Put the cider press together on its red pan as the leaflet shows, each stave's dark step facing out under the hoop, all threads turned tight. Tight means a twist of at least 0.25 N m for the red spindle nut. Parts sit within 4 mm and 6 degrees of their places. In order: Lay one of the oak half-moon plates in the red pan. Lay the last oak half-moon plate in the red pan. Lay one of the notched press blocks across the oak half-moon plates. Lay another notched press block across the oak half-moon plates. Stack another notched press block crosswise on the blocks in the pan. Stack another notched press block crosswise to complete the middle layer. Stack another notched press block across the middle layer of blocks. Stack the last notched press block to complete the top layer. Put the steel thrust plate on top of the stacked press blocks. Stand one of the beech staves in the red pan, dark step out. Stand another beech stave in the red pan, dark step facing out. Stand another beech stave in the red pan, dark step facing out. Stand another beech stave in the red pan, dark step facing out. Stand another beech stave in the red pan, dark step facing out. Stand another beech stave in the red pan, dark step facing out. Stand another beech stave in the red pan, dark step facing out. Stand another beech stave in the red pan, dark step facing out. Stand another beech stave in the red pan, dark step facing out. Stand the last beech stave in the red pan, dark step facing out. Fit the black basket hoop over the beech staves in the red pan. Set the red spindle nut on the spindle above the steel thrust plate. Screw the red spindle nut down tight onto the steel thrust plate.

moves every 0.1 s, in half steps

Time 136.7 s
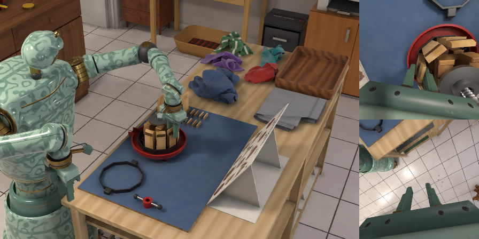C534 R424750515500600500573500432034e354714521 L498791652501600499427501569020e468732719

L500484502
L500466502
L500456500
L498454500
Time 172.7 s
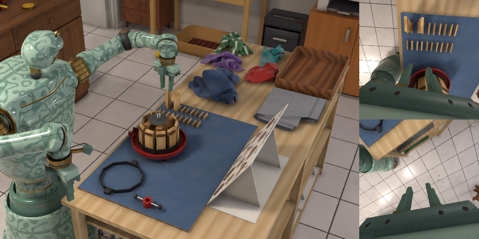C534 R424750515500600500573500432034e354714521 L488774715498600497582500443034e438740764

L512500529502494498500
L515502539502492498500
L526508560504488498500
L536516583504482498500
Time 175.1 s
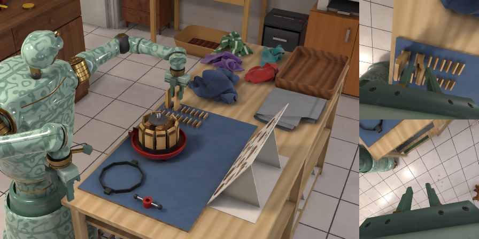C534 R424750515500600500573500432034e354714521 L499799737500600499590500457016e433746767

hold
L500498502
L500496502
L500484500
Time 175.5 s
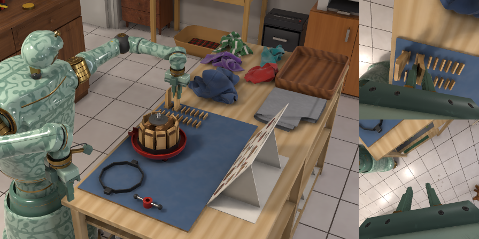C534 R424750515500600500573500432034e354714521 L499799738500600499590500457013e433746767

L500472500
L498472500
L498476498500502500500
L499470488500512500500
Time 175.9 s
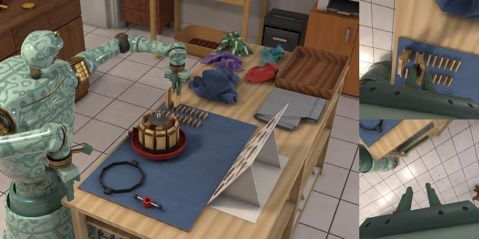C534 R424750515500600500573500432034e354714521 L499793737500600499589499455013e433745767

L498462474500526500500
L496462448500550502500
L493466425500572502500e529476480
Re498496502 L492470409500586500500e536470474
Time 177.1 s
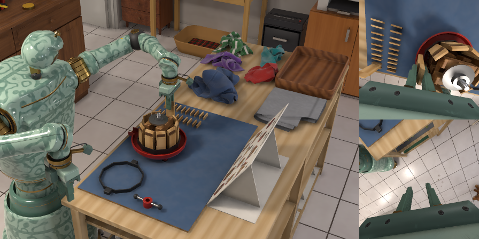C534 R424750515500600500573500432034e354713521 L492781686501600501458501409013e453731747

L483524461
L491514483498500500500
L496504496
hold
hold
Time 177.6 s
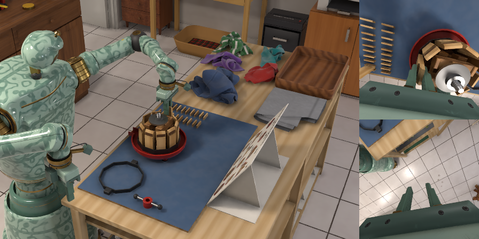C534 R424750515500600500573500432034e354713521 L491784682501600500458500409013e455732745

hold
L498500500
L496502498498500500500
L496506496
L496510498
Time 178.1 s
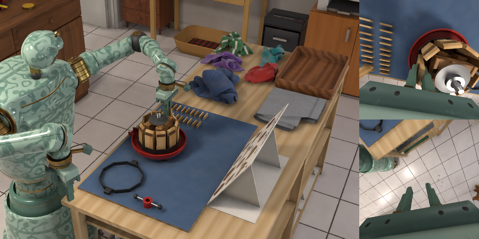C534 R424750515500600500573500432034e354713521 L490785682501600499458499409013e455732745

L498510500
L498510500
L498510500
L500510502
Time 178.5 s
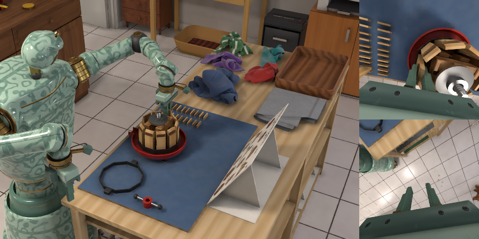C534 R424750515500600500573500432034e354713521 L490787681501600499458499409013e455733745

L500510502
L498510500
L498510500
L498510500
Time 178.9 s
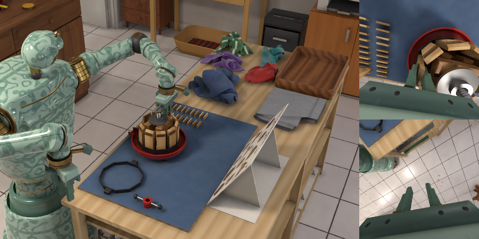C534 R424750515500600500573500432034e354713521 L490790682501600499458500409013e456734745

L500510500
L498508500
L498504500
hold
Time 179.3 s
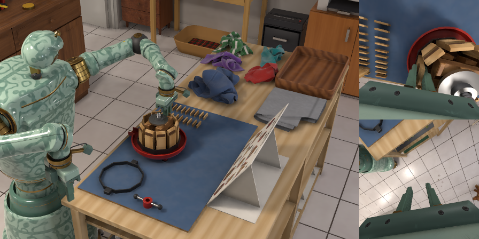C534 R424750515500600500573500432034e354713521 L490791682501600500458500409013e456735746

hold
L500498500498500502510
L500498500498500500509
hold
L498500500500500500500
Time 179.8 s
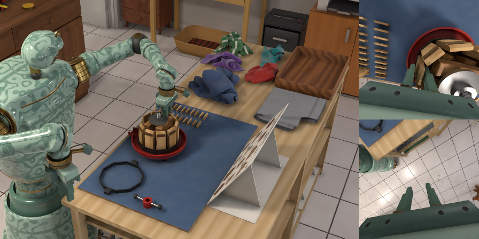C534 R424750515500600500573500432034e354713521 L490791682501600499458499409022e456735746

L498498500
L500486500
L500470500
L498458500
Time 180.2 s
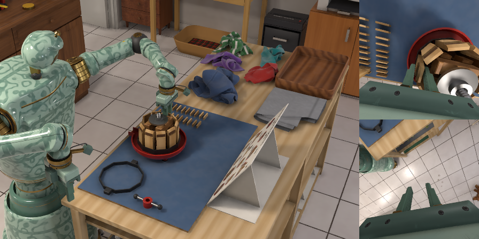C534 R424750515500600500573500432034e354713521 L490788681500600499458499409022e456734746

L498454500
L500462500
L500474502500498500500
L499478518500486500500
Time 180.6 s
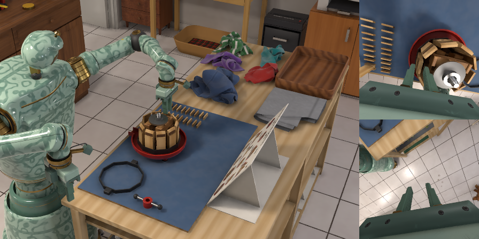C534 R424750515500600500573500432034e354713521 L490781682500600499458499409022e455731745

L499474540500472500512
L497480570500452500500
L497492596502432500500
L496500616502420500500
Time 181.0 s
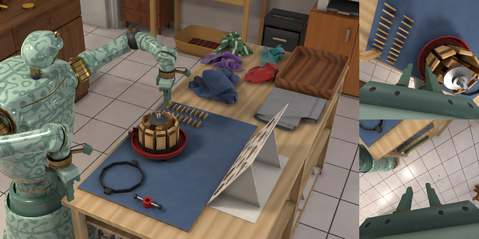C534 R424750515500600500573500432034e354713521 L490777695501600499491499400034e448734754

L495504622502414500500
L495504622502412502500
L497504624502412502500
L497506624502412500500
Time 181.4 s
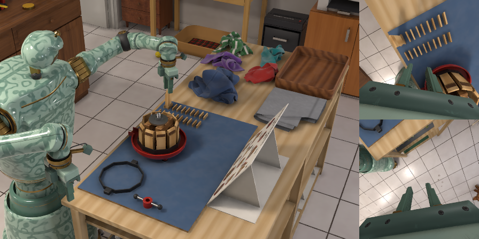C534 R424750515500600500573500432034e354713521 L490778722500600498553499415034e435742766

L496506618502416500500
L495514600502430500500
L497524576502448500500e471528512
L499526544502470500500
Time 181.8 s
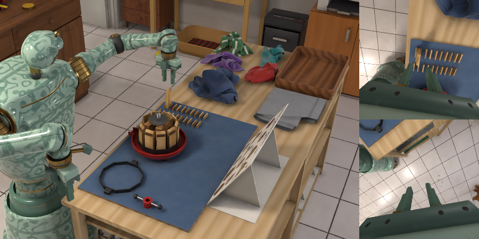C534 R424750515500600500573500432034e354713521 L489781743501600498588499452034e426749771

L501522518502486500500
L500520504
L498522502
L498516500
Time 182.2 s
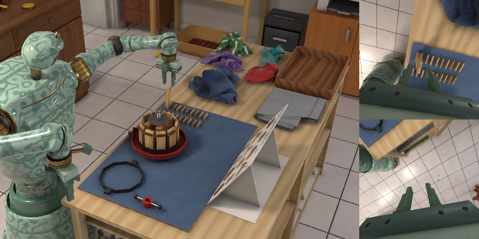C534 R424750515500600500573500432034e354714521 L489786745500600499591499458034e424751772

hold
hold
hold
hold
L500512502
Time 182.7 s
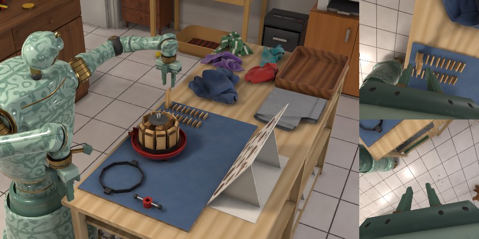C534 R424750515500600500573500432034e354714521 L489787745500600499591499458034e424751772

L500526500500498500500
L500538500
L500542500e492516499
L498540500
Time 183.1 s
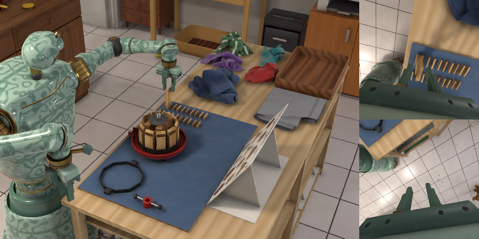C534 R424750515500600500573500432034e354713521 L489795745500600499591500459034e423753772

L498530500
L498518502
L500504500500500500466
hold
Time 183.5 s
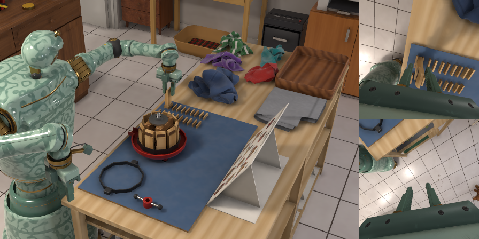C534 R424750515500600500573500432034e354713521 L489799745500600499591499459016e423754772

hold
hold
R500500502500502500516 L500496500
R501508512500514500500 L500484500
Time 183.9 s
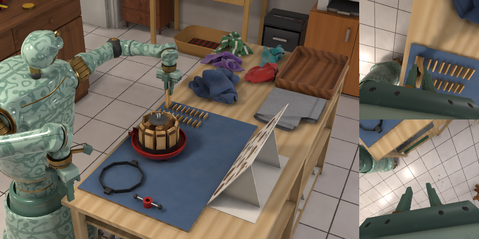C534 R424750515500600500572500430049e354713521 L489798745500600499591499459013e423754772

R504518526500528500500 L500472500
R507530547500550498500 L500472500
R510544565500572498500 L498478498
R513554579500588500500 L489474485500498500500
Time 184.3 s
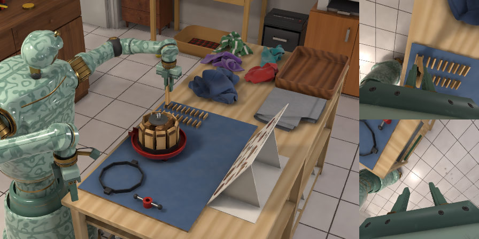C534 R426758527501600499537499407050e355718519 L489793744500600499591499459013e423753772

R514558585502596500500 L476466468500496498500
R516562589502600500500 L460464445500494500500
R514562589502598502500 L447466428498492502500
R514562589502598504500 L449472430498490502500
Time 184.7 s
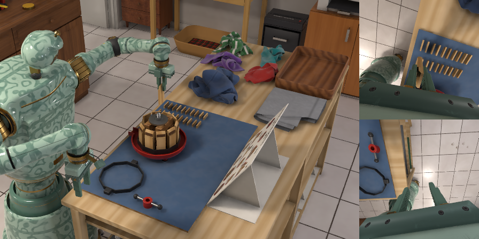C534 R430771546499600499465499406050e362725519 L480786732501600499593499463013e423752772

R514562591504600504500 L456480441500492500500
R514560591506600506500 L471490460500496502500
R514560591510598507500 L482494475498498502500
R516562593514598507500e551576516 L480492473498496500500
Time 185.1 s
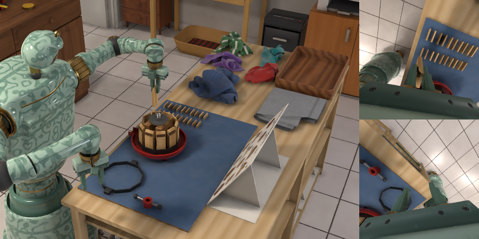C534 R433785566496600506411499454050e374736521 L474784724500600499594499467013e424751772

R517562595518598505500 L469488458500494500500
R518560591520596501500 L456480435500492500500
R518560587522592500500 L444476414498490500500
R517560575520580497500 L437474399498488502500
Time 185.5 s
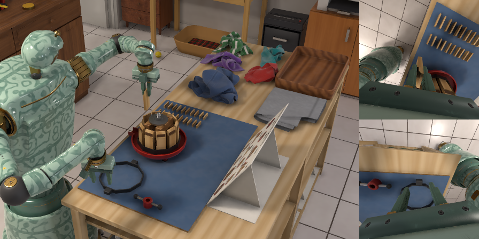C534 R437798585504598520402499521050e381754525 L464780709501600500596499473013e428747770

R514558557514562497500 L439474394498488502500
R508544533508536497500 L449474396498488502500
R503532514504514498500 L459476405498488502500
R502524502 L473482426496492502500e546448451
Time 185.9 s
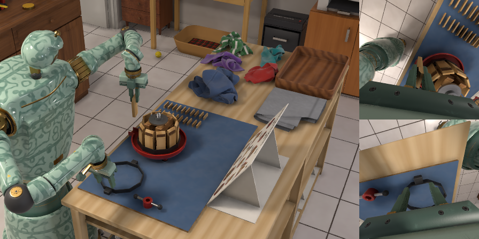C534 R438807591510597524410499543050e382765528 L454775688501600500598499482013e442734760

R500524500 L486488447496496502500e529460464
L494492466498496500500e522478473
R498504500 L500496470498496500500e520486475
L507502458498496500500e527480462
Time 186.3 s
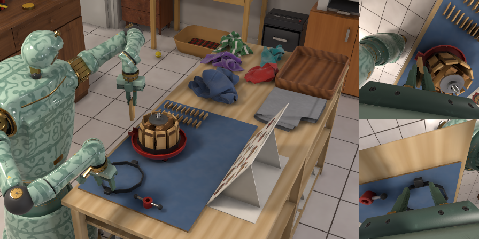C534 R438810591510597524409499542050e381767528 L453774680500600499599500485013e448727753

L516512443498494500500
L530530444
L541546459500498500500
L536544478
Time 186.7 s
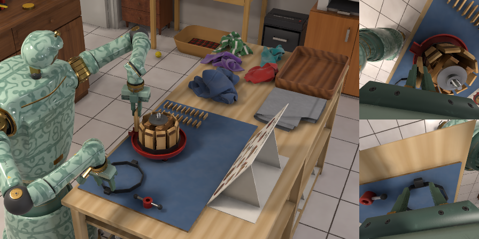C534 R438810591510597524409499542050e381767528 L460781669499600500599501487013e456725742

L525530492498498498500
L512514499
hold
hold
hold
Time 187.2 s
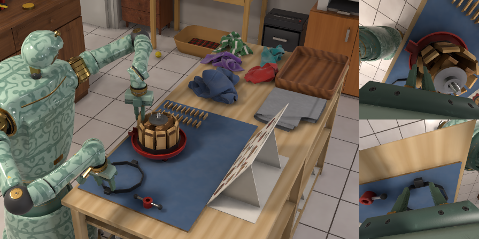C534 R438809591510597524409499542050e381767528 L463783669501600499599499488013e457727742

hold
L500500500
L502504498
L504508498
L502510498
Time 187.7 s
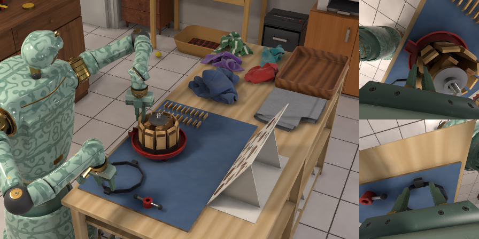C534 R438810591510597524409499542050e381767528 L463785669500600499599499488013e457728741

L500510500
L498510500
L498510500
L498510500
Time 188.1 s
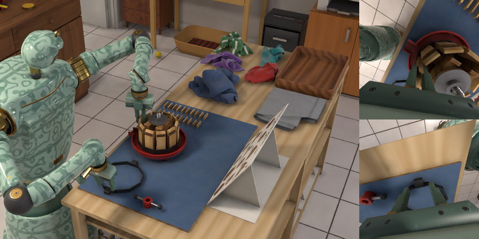C534 R438810591510597524409499542050e381767528 L463787668500600499599499488013e457729741

L498510502
L500512502
L500514500
R500498500 L500510500
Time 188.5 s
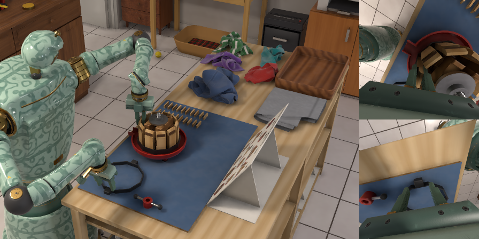C534 R438810591510597524409499542050e381767528 L463790669500600499599500488013e458730741

L498510500
L498508500
L500504500
hold
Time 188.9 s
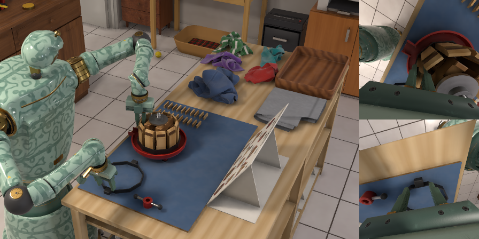C534 R438809591510597524409499542050e381767528 L463791669500600499599500488013e458731741

L498500500500500500500
hold
L498500500500500500510
L500500500500500500507
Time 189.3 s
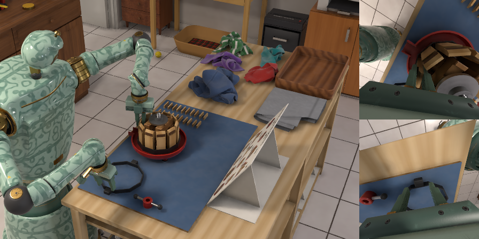C534 R438809591510597524409499542050e381767528 L463791669501600499599499488023e458731741

hold
hold
L498494500
L498480500
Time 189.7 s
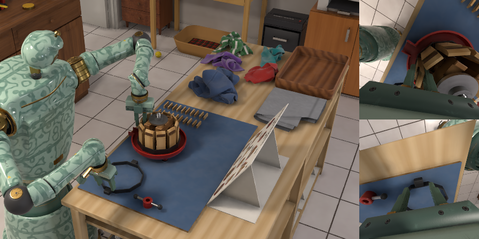C534 R438809591510597524409499542050e381767528 L463791669500600499599499488020e458731741

L500464500
L500454500
L498456500e492472499
L500468500e494476498
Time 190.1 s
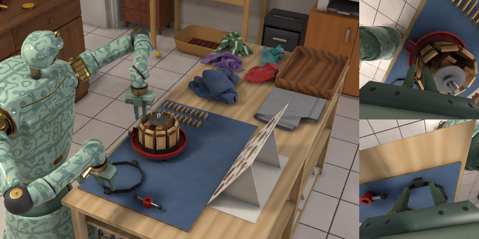C534 R438809591510597524409499542050e381767528 L463782668501600499599499488020e457726741

L500474496e499484492
L497466490502502500500e503482486
L496460478506506500500
L493474455510512499500
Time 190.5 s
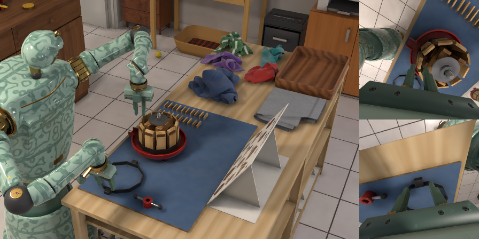C534 R438809591510597524409499542050e381767528 L463775665500600502599500485020e457722738

L491496433514518497530
L490516411518524495500
L489530401521526493500
L487540403521526491500
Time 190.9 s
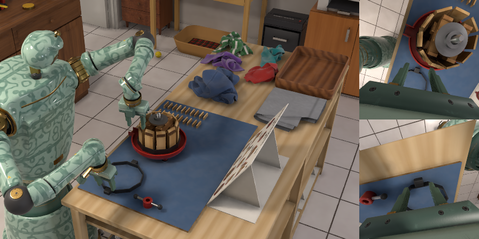C534 R438809591510597524409499542050e381767528 L461779646506599516595500468050e464716712

L488550417517522493500
L492570443510516495500
L496588468504510496500
L499594488
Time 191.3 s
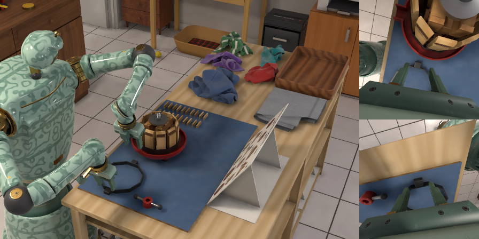C534 R438809591510597524409499542050e381767528 L459795635511597523591500458050e467721691

L498590498
L498566502
L498542502
L500518502
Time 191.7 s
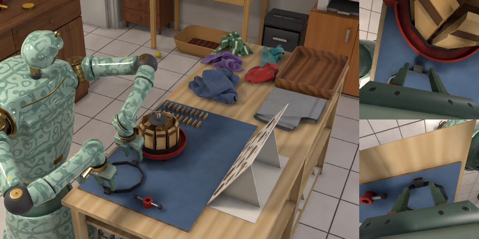C534 R438809591510597524409499542050e381767528 L459808635511597523591499458050e469731688

hold
hold
L498500500
hold
hold
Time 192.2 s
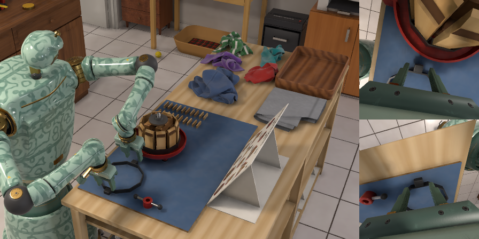C534 R438809591510597524409499542050e381767528 L459808635511597522591499458050e469731689

R498514500500502498500 L500512500502502500500
R498528500500504498500 L500524500502502498500
R498532500 L498532500500502498500
R500530500 L498530502e501514492
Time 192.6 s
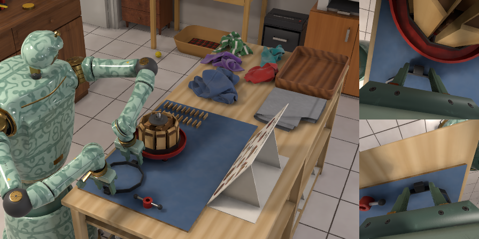C534 R438815591511596524410499544050e380770528 L459814635512597523590499457050e469734687

R500520500 L498518502
hold
R498498502
R498498502500500500460 L500498500500500500460
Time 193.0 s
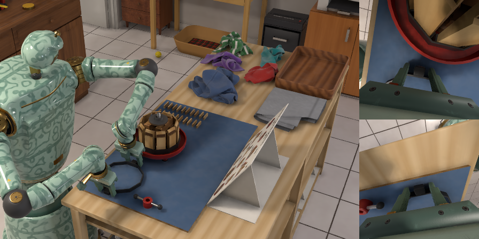C534 R438817591511596524410499544047e379771528 L459815635512597523590499457050e469735687

R498498500500500500460 L500498500500500500460
R500500500500500500468 L500500500500500500460
L498500502
R500496500 L498496502
R498482500 L498482502
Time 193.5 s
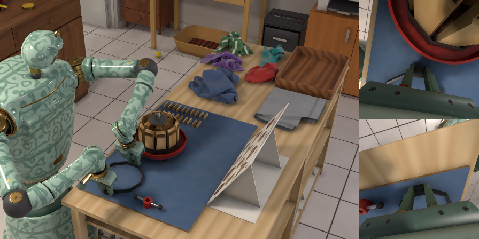C534 R438817591511596524410499544026e379771528 L459815635512597523590499457025e469734687

R498460500 L500460500
R498432500 L500432500
R500412502 L500412502
R502402504 L504402504
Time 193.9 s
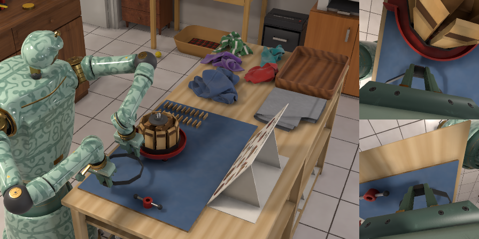C534 R438804591511597524410500544026e382764527 L459802635512597523590499457026e468726689

R503400510 L505398510
R511400521 L513400521
R520406533 L522406534
R531418550 L533418550
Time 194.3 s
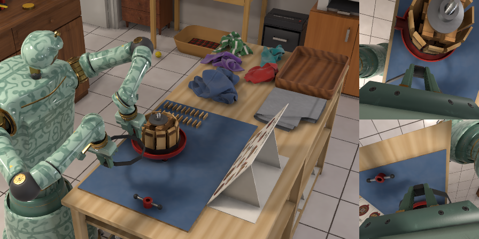C534 R441783595511597523410499544026e390752530 L462781639512597522590499456026e464714697

R538432563 L540432565
R545448573 L547448575500496500500
R551460580 L550460582
R552470584502500498500 L554470584
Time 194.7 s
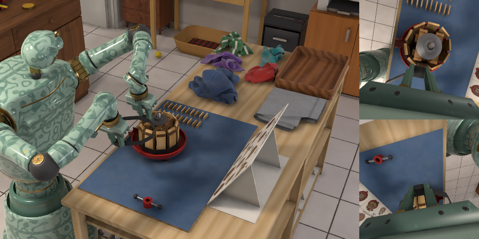C534 R451771610510597523410499544026e403743544 L471769654512597522590499456026e460708713

R552476584 L554476586
R554480584 L554478586502496500500
R554484584502498498500 L554484588
R554496584 L552498586
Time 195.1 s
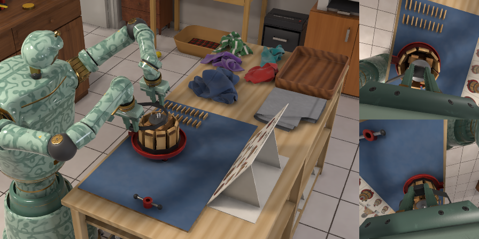C534 R462767629510597524410499544026e413737562 L483765672512597522590499456026e456709729

R551512580 L550514582e488530555
R542536563 L540536565
R529554542 L527552544
R515550521 L512548523
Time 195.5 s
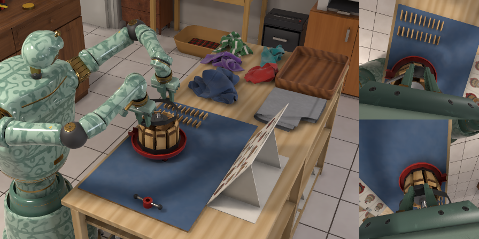C534 R471774642510597524410499543026e418740578 L492772686512597522590499457026e454716739

R506536506 L503534508
R500524500 L498526502
R498520500 L498520500
R500512500 L498512500
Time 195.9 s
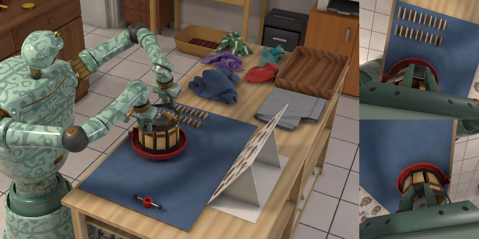C534 R472780643511597524410499543026e418744578 L493779687512597522590499457026e455719740

hold
hold
R498498500
hold
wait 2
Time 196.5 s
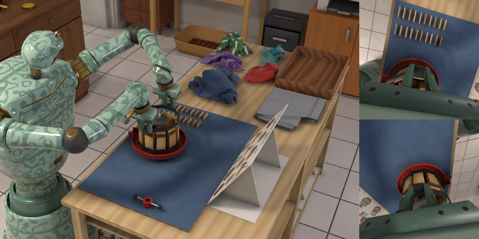C534 R472781643511596524410499543026e418744578 L493779687512597523591499458026e455720740

R498500500 L498500500
R500502498 L500504498
R500506496500502500500 L500508498
R500508498 L500510498
